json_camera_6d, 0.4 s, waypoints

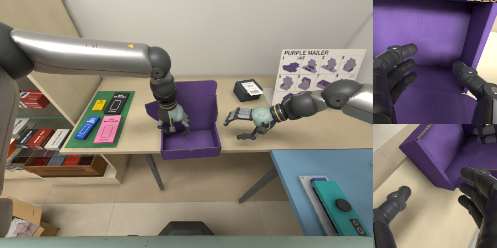R 194 18 592, -68 33 66, -60 -77 -23, 69, tips 0 -44 145, 23 43 147, 0 43 147, -23 42 147. L -45 25 623, 11 62 78, -99 12 4, 53, tips 0 35 145, 23 -32 147, 0 -36 146, -23 -33 147. Base. Head 0 50. Camera 592, 0 -64 -77
{"right": {"position": [0.194, 0.018, 0.592], "rotation": [-0.427, 0.551, -0.717, -0.601, -0.765, -0.231], "gripper": 0.069, "thumb": [0.000, -0.044, 0.145], "index": [0.023, 0.043, 0.147], "middle": [0.000, 0.043, 0.147], "ring": [-0.023, 0.042, 0.147]}, "left": {"position": [-0.045, 0.025, 0.623], "rotation": [0.068, 0.778, -0.624, -0.992, 0.120, 0.041], "gripper": 0.053, "thumb": [0.000, 0.035, 0.145], "index": [0.023, -0.032, 0.147], "middle": [0.000, -0.036, 0.146], "ring": [-0.023, -0.033, 0.147]}, "base": [0.000, 0.000, 0.000], "head": [-0.001, 0.872]}

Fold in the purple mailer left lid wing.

{"right": {"position": [0.143, 0.037, 0.596], "rotation": [0.018, 0.772, -0.635, -0.933, -0.216, -0.289], "gripper": 0.070, "thumb": [0.000, -0.044, 0.145], "index": [0.023, 0.043, 0.147], "middle": [0.000, 0.043, 0.147], "ring": [-0.023, 0.043, 0.147]}, "left": {"position": [-0.127, 0.021, 0.593], "rotation": [0.140, 0.749, -0.648, -0.898, 0.372, 0.236], "gripper": 0.040, "thumb": [0.000, 0.029, 0.144], "index": [0.023, -0.028, 0.146], "middle": [0.000, -0.029, 0.146], "ring": [-0.023, -0.028, 0.146]}, "base": [0.000, 0.001, 0.000], "head": [-0.001, 0.872]}
